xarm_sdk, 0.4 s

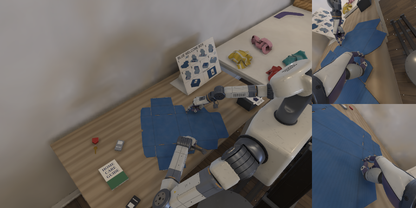R 564 -197 3, 8 7 -99, 77 63 10, 0, tips 32 78 94, 30 111 121, 5 40 64, -10 37 59, -22 37 54. L 377 76 8, -1 2 -100, -39 92 2, 0, tips 32 -78 95, 30 -111 121, 5 -40 64, -10 -38 59, -22 -37 54. Base. Camera -38 720 1169, 52 -47 -72, -66 -75 1
right.set_servo_cartesian([564.2, -196.6, 3.0, 174.0, -0.2, 129.0])
right.set_gripper_position(0)
right.move_thumb(32.4, 77.6, 94.0)
right.move_index(29.9, 111.2, 121.1)
right.move_middle(5.1, 40.3, 64.0)
right.move_ring(-9.6, 37.2, 58.5)
right.move_little(-21.9, 37.4, 54.5)
left.set_servo_cartesian([376.6, 75.9, 8.5, 179.0, 0.1, -157.2])
left.set_gripper_position(0)
left.move_thumb(32.4, -78.0, 94.8)
left.move_index(30.1, -110.7, 120.6)
left.move_middle(5.0, -40.0, 64.0)
left.move_ring(-9.9, -37.8, 58.7)
left.move_little(-22.2, -37.1, 54.5)
base.move(0.0, 0.0, 0.0)

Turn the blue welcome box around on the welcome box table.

right.set_servo_cartesian([569.2, -190.7, 0.7, 174.0, -0.1, 128.2])
right.move_thumb(32.7, 77.8, 94.2)
right.move_index(29.8, 112.3, 121.1)
right.move_middle(5.1, 40.4, 63.9)
right.move_ring(-9.7, 37.3, 58.4)
right.move_little(-21.7, 38.0, 54.2)
left.set_servo_cartesian([375.1, 69.9, 7.5, 178.6, 0.0, -157.5])
left.move_thumb(32.3, -78.0, 94.9)
left.move_index(29.3, -112.4, 120.3)
left.move_middle(5.0, -40.0, 63.9)
left.move_ring(-10.2, -37.9, 59.2)
left.move_little(-22.0, -37.1, 54.5)
base.move(0.0, 0.1, 0.0)
